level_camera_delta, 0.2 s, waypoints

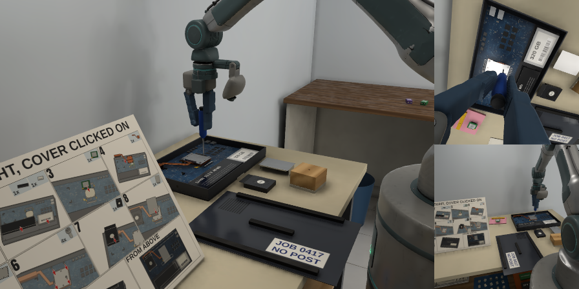R -34 343 1072, 0 100 -1, 87 -1 -49, 20. Base. Camera 471, 0 35 94, 100 1 0

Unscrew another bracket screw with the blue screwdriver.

R489499496500561500480
